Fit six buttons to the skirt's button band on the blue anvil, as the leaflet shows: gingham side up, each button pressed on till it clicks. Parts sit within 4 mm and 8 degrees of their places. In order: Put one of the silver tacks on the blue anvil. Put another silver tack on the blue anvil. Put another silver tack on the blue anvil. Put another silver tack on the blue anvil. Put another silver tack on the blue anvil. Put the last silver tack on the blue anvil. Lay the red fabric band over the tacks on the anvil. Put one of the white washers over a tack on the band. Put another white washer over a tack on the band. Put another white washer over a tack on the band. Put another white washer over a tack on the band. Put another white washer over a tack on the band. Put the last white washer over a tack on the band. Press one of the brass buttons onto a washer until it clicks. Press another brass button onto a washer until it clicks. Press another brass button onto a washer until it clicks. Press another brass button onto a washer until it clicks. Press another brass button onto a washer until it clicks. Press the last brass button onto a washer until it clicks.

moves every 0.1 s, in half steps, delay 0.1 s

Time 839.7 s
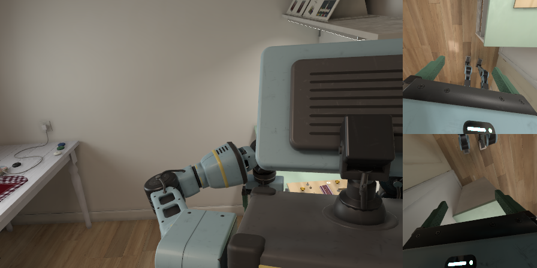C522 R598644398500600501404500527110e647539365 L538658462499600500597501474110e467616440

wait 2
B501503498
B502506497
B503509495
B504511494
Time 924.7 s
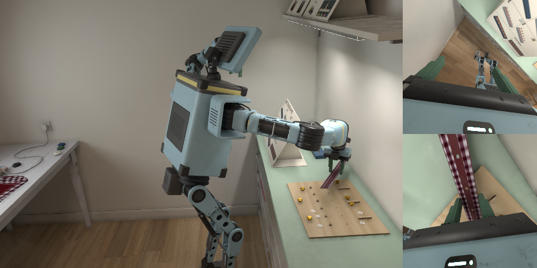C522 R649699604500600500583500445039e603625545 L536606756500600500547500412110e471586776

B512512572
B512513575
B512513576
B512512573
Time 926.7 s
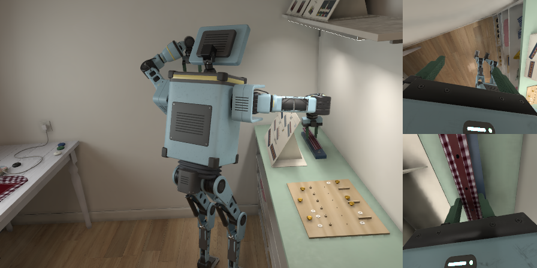C522 R651702700500600500600500492039e635627628 L475606780500600500584500445110e409586766

R506514501
hold
hold
R500504500
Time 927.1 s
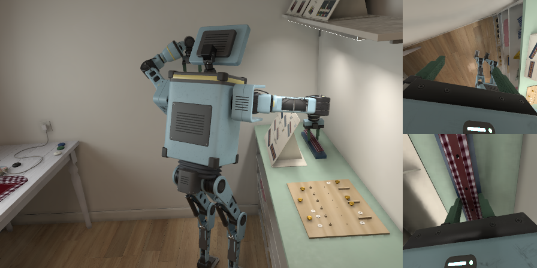C522 R652705701500600500600500493039e635627628 L475606780500600500584500445110e409586766

R501510497
R499512498
R500512500
R500512500
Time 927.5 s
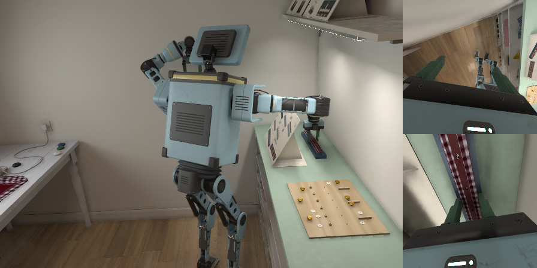C522 R652707701500600500600500493039e635628629 L475606780500600500584500445110e409586766

R500512500
hold
R500502500
hold
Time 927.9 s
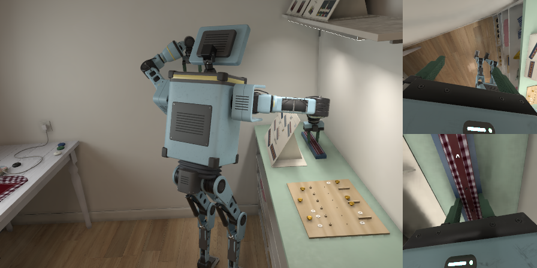C522 R652709701500600500600500493039e635629629 L475606780500600500584500445110e409586766

hold
R500500500500498500510
hold
R500500500500500500500
hold
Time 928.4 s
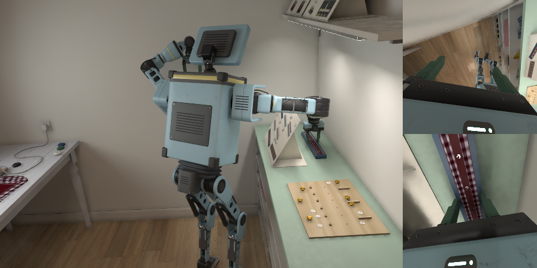C522 R652709701500600500600500493049e635629629 L475606780500600500584500445110e409586766

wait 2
R500482500
R501464497500500500496
R497454485500506500500
R492456469500512500492
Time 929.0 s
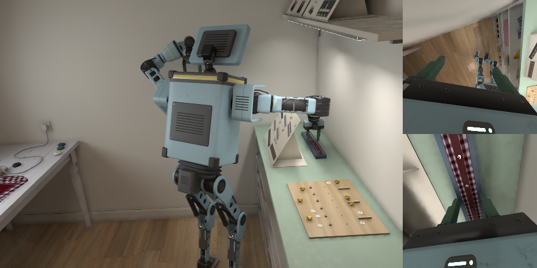C522 R652704700500600501600500493045e635626626 L475606780500600500584500445110e409586766

R487472448500520500500
R482492430498528501494
R481504428498528501500
R485504438500524500497
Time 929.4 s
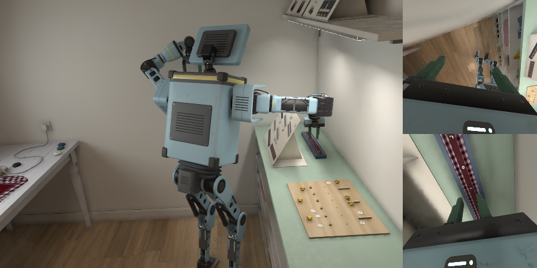C522 R649699688501600500597500476030e634624612 L475606780500600500584500445110e409586766

R489502454501518502500
R492502469501512502500
R496502483
hold
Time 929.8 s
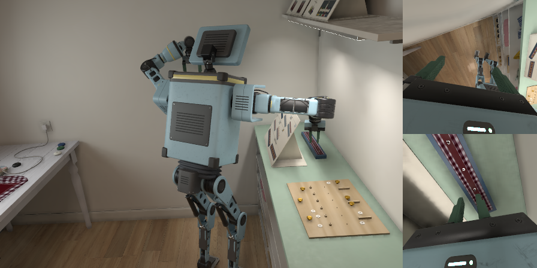C522 R647700679500600501594500465027e632622605 L475606780500600500584500445110e408586766

hold
hold
B499500496
B498499486
B497497472
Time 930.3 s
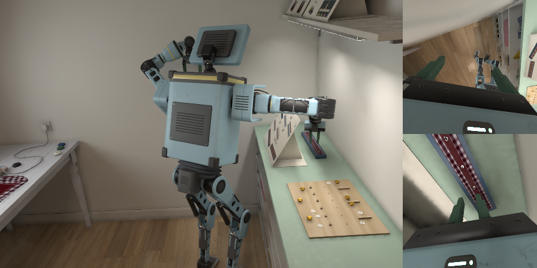C522 R647700677500600501593500464027e631622602 L476606780500600500583500444110e410586767

B495496458
B493496447
R499500498 B491495438
B491494431
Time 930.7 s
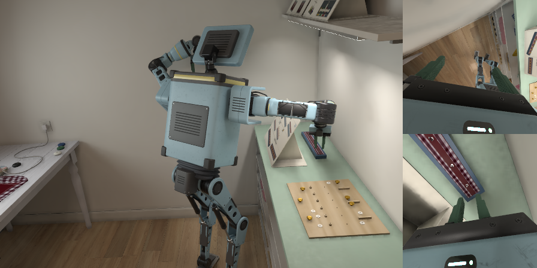C522 R649700653500600501587500451027e621622578 L494606778499600500575500433110e429586775

B491494429
B490495429
B491495433
B492495440
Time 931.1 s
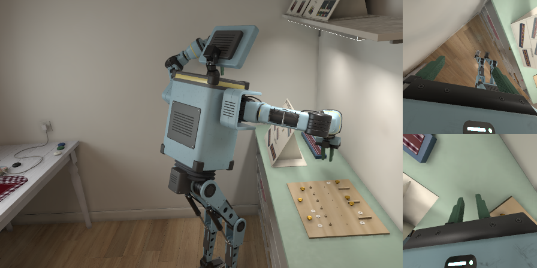C522 R644700614500600501575500434027e602622548 L520606770499600500559501419110e456586781

B493496449
B495497461
B497498475
B499499489
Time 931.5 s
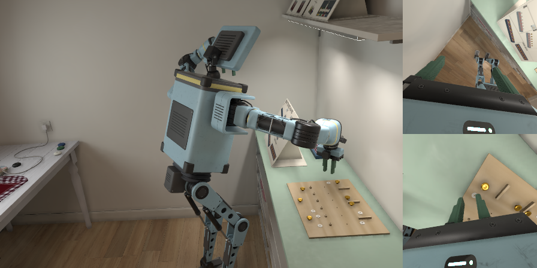C522 R637700590501600501565500424027e588622532 L536606762499600500546501411110e472586782

hold
hold
hold
hold
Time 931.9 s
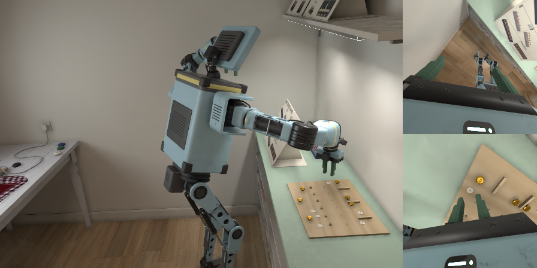C522 R636700589500600501564500423027e587622532 L537606761500600500546500411110e473586782

R500518500
R502538501
R504548500
R503546499
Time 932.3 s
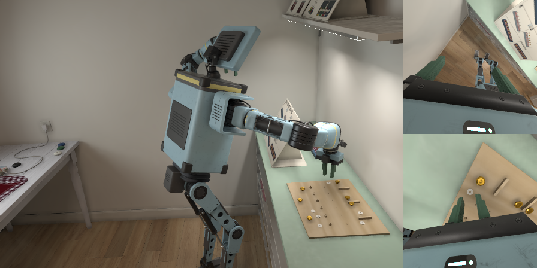C522 R636705589500600501564500423027e589625533 L537606761500600500546500411110e473586782

R500536500
R500526500
R500514500
hold
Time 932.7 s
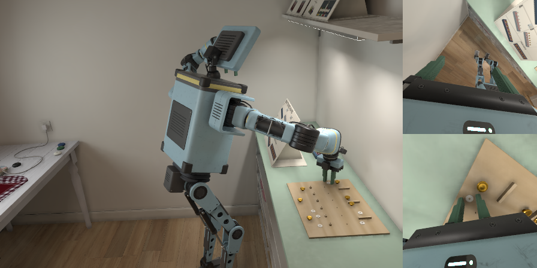C522 R637712588500600501564500423027e590627535 L537606761500600500546500411110e473586782

hold
R500500500500500500486
hold
hold
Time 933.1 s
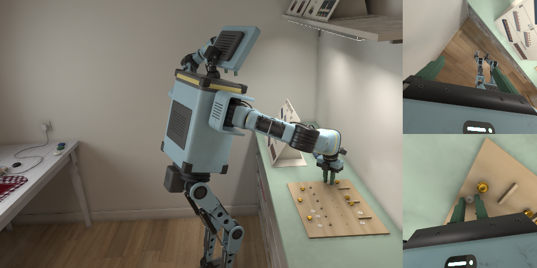C522 R637712588500600501564500423017e590627535 L537606761500600500546500411110e473586782

hold
hold
R500500500500500500495
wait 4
R501500503
hold
hold
hold
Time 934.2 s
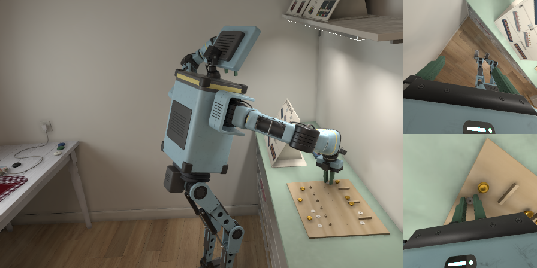C522 R637712589500600501564500423017e590627535 L537606761500600500546500411110e473586782

R500484500
R500464500
R504442500
R510434498499498502500
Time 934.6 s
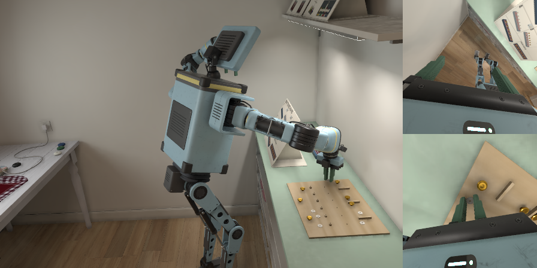C522 R638703589501600501564500423017e589625533 L537606761500600500546500411110e473586782

R521452497499496502500
R531478496500494500500
R521494497
hold
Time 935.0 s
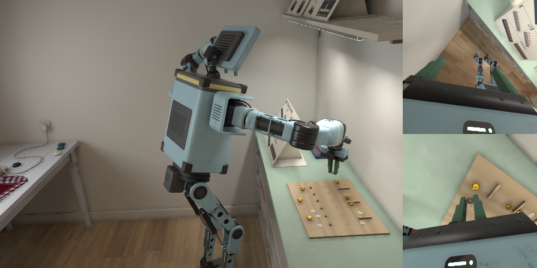C522 R642698588500600501566501425017e590623534 L537606761500600500546500411110e473586782

hold
hold
B501501503
B503502512
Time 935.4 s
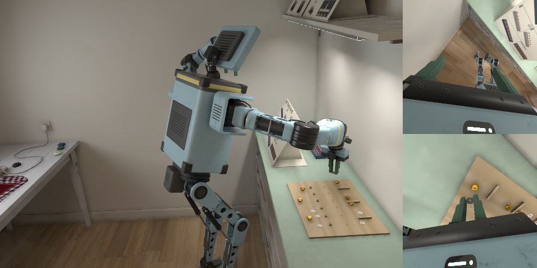C522 R642698589500600501567500425017e590623535 L537606761500600500546500411110e472586782

R502500501 B506505524
B509508536
B511511548
B513513557
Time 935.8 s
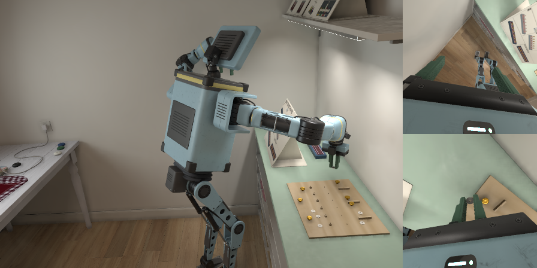C522 R650698614500600501575500434017e602623550 L523606772500600500557501418110e459586784

B515514564
B517515570
R500500500 B517516574
B518517576
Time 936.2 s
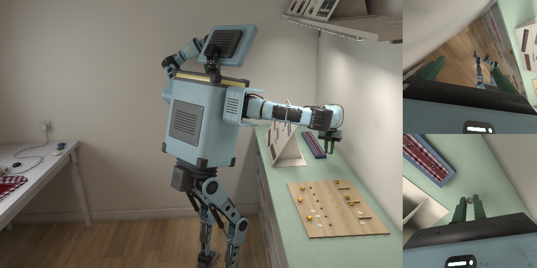C522 R656698658500600501588501452017e622623585 L498606785500600500573500432110e433586784

B517517574
B516516571
B515515567
B514513560
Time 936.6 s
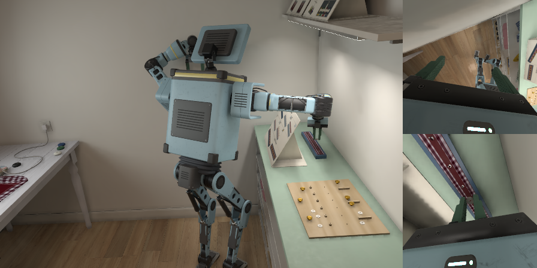C522 R652698698500600500595500470017e635623625 L473606793500600500585500447110e407586777

B512511550
B510508540
B507506529
B504503517
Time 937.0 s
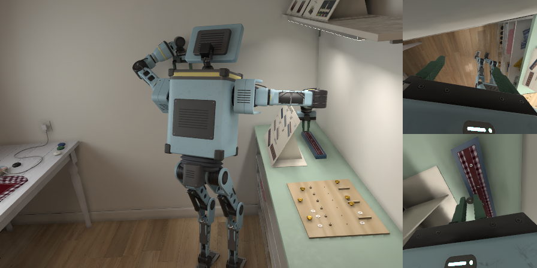C522 R645698724500600500598500482017e638623649 L456606795500600500591500458110e392586771

hold
hold
hold
hold
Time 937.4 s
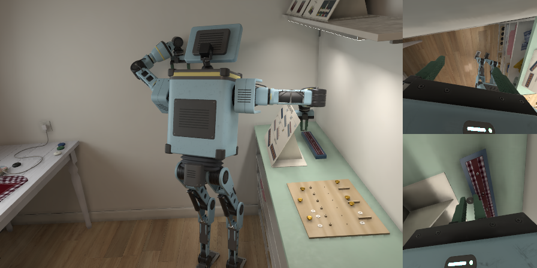C522 R645698725500600501599500483017e638623651 L455606794500600500591500459110e391586770

hold
R510502513500496500500
R522504525500492500500
R531506534500490500500
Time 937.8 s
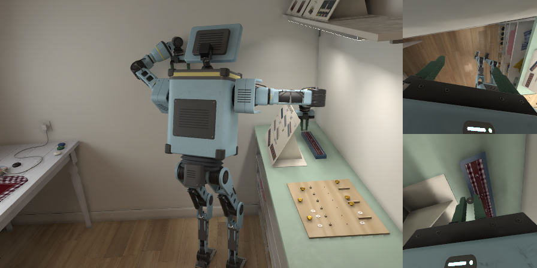C522 R647699728500600501599500486017e638624654 L454606794500600500591500459110e391586770

R535506539499488498500
R531506534499488498500
R522504525500492500500
R512502512500496500500
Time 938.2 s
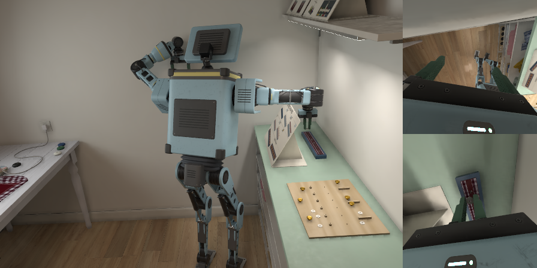C522 R654700736500600500600500494017e638626662 L454606795500600500591500459110e391586770

R504500505
hold
R500500500
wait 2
R501500497
hold
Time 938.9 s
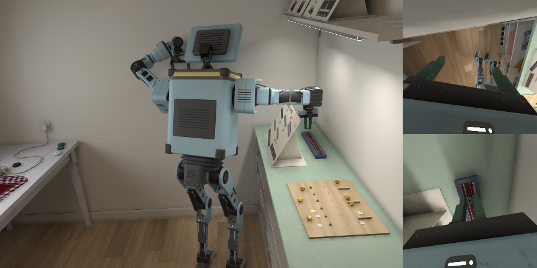C522 R654700736500600500600500495017e638626663 L454606795500600500591500459110e391586770

hold
hold
R496518502
R495534502502500499500
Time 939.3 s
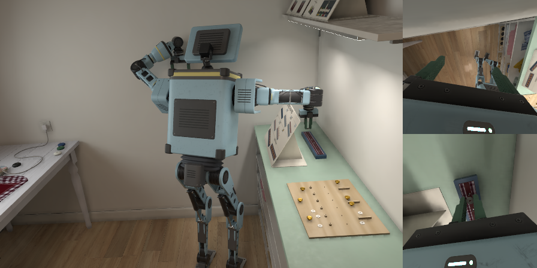C522 R654702736500600500600500495017e638627663 L454606795500600500591500459110e391586770

R496534500
R499524498
R500518500
R500516500
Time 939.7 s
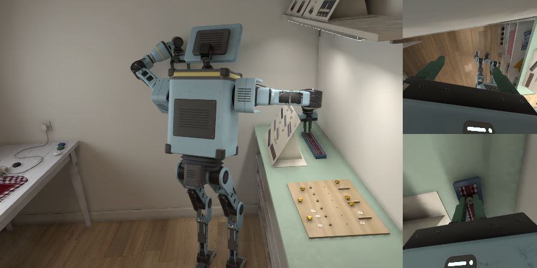C522 R654707736500600500600500495017e637629664 L454606795500600500591500459110e391586770

hold
R500502500
hold
hold
R500500500500500500510
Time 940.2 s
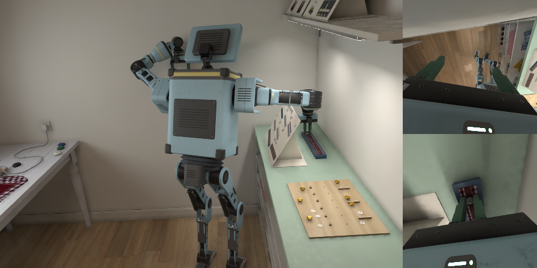C522 R654708736500600501600500495017e637629664 L454606795500600500591500459110e391586770

hold
hold
hold
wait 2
R500482500
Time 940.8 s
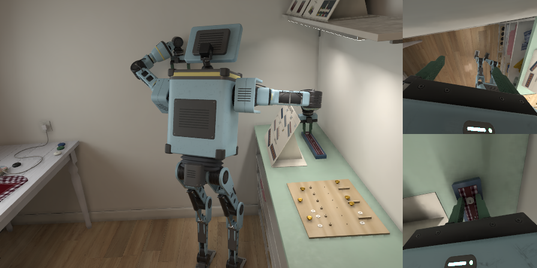C522 R654708736500600500600500495027e637629664 L454606795500600500591500459110e391586770

R497464499
R489456494500498500500
R478458486
R467470480500496500500
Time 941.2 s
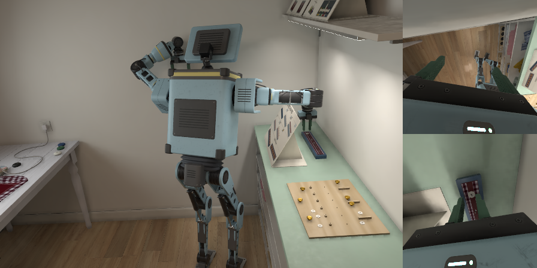C522 R651700734500600501600500496027e638626660 L454606795500600500591500459110e391586770

R457490473500494500500
R461500476498494501500
R473500484499496503500
R485500491
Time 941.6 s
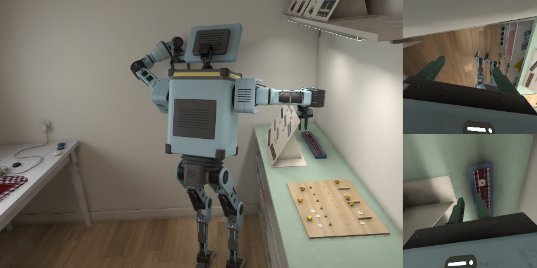C522 R643698730500600500600500500027e638625654 L454606795500600500591500459110e391586770

R495500498500498500500
R500500500
hold
B499500499
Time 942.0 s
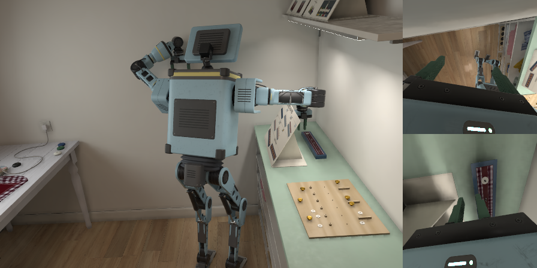C522 R643698729500600500600500501027e638625654 L454606795500600500591500459110e391586770

B495497491
B488492477
B480488461
B473484448
